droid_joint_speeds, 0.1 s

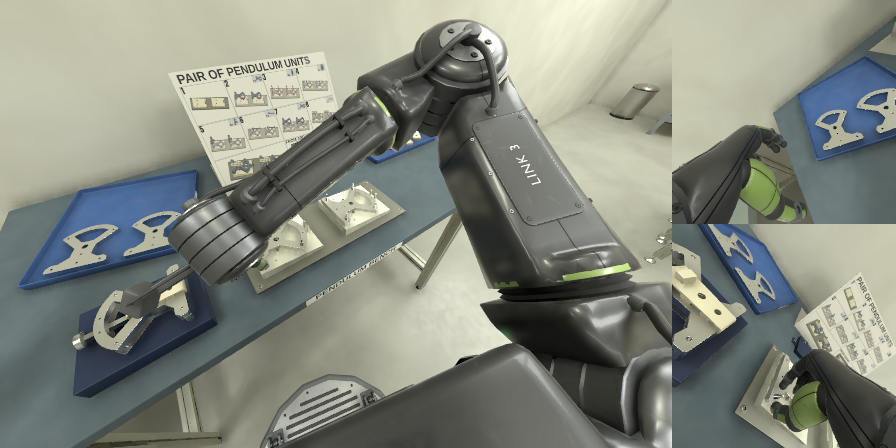R joints 115 7 -100 122 70 -89 96, 370 33 56, 10 -22 -97, 96 28 4, 9, tips 15 29 124, 15 64 125, 7 43 73, -9 40 66, -22 40 58. L joints 109 86 -75 104 80 -91 30, 420 481 181, 1 0 -100, -96 -26 0, 80, tips 15 1 124, 24 -95 125, 7 -94 125, -10 -40 66, -22 -39 60. Torso joints 290. Base. Camera 96 -23 408, 64 -22 -73, -33 -94 0

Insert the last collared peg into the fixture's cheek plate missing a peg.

[0.03, 0.00, 0.04, -0.01, 0.04, -0.01, -0.02, 0.91, 0.000, 0.000, 0.000, 0.000, 0.000, 0.000, 0.000, 0.000, 0.000, 0.000, 0.000, 0.000, 0.000, 0.000, 0.000, 0.00, 0.00, 0.00, 0.00, 0.00, 0.00, 0.00, 0.16, 0.000, 0.000, 0.000, 0.000, 0.000, 0.000, 0.000, 0.000, 0.000, 0.000, 0.000, 0.000, 0.000, 0.000, 0.000, 0.000, 0.000, 0.000, 0.00]
